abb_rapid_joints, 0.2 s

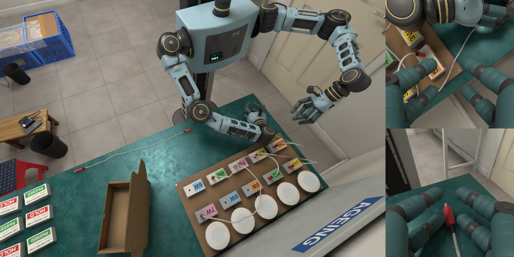R joints 55 0 -76 54 121 -98 -14, 315 99 32, -85 40 -36, 42 91 0, 13, tips 19 -15 131, 19 15 131, -19 16 131, -19 -15 131. L joints 99 53 -98 91 123 -76 -8, 497 166 159, -10 -50 -86, -76 59 -26, 28, tips 19 22 131, 19 -22 131, -19 -22 131, -19 23 131. Torso joints 642. Base. Camera 659 -432 816, -41 22 -88, 45 90 2
T_ROB_R: MoveAbsJ [55.5,0.3,-75.9,53.8,121.3,-97.9,-14.2], vmax, fine, tool0;
T_ROB_R: g_MoveTo 12.9;
T_ROB_R: Set_thumb [18.6,-14.5,131.2];
T_ROB_R: Set_index [18.6,14.6,131.0];
T_ROB_R: Set_middle [-18.6,16.2,130.7];
T_ROB_R: Set_ring [-18.6,-15.4,130.9];
T_ROB_L: MoveAbsJ [98.6,52.7,-97.9,90.7,122.8,-75.8,-7.5], vmax, fine, tool0;
T_ROB_L: g_MoveTo 27.9;
T_ROB_L: Set_thumb [18.6,22.3,131.3];
T_ROB_L: Set_index [18.6,-21.8,131.1];
T_ROB_L: Set_middle [-18.6,-22.1,131.1];
T_ROB_L: Set_ring [-18.6,22.6,131.4];
Set_torso [642.2];
Set_base [0.0,0.0,0.0];

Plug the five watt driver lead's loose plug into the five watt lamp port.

T_ROB_R: MoveAbsJ [55.1,-0.1,-76.4,52.7,120.9,-97.5,-15.2], vmax, fine, tool0;
T_ROB_R: g_MoveTo 4.0;
T_ROB_R: Set_thumb [18.6,-9.5,131.2];
T_ROB_R: Set_index [18.6,9.6,131.0];
T_ROB_R: Set_middle [-18.6,12.2,130.7];
T_ROB_R: Set_ring [-18.6,-10.4,130.9];
T_ROB_L: MoveAbsJ [98.5,52.7,-97.9,90.6,122.8,-75.8,-7.6], vmax, fine, tool0;
T_ROB_L: Set_thumb [18.6,22.4,131.2];
T_ROB_L: Set_index [18.6,-22.4,131.5];
T_ROB_L: Set_middle [-18.6,-22.0,131.1];
T_ROB_L: Set_ring [-18.6,23.0,131.1];
Set_base [0.0,-0.1,0.0];
